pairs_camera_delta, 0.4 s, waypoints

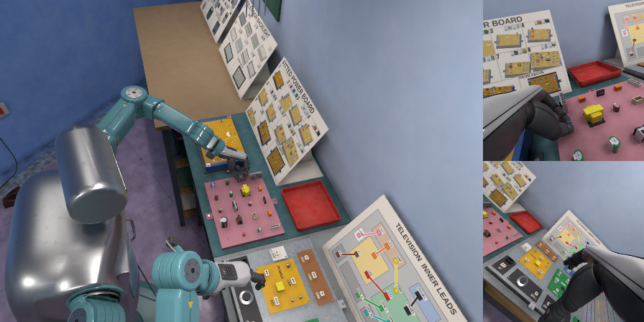R -22 287 799, -3 65 76, 96 -19 20, 96, tips 15 -12 123, 21 106 124, 4 106 125. L 0 63 1304, 18 91 37, -93 28 -24, 0, tips 15 -38 124, 16 -55 125, 6 -44 74. Base. Camera 1916, 3 -65 -76

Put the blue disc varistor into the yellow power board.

R: position x=+0 y=+0 z=+0 | L: position x=+0 y=-9 z=-10 thumb thumb_x=+0 thumb_y=-6 thumb_z=-2 index index_x=+1 index_y=+4 index_z=-1 middle middle_x=+0 middle_y=+0 middle_z=-5 | base forward=+0 left=+0 turn_left=+0.0
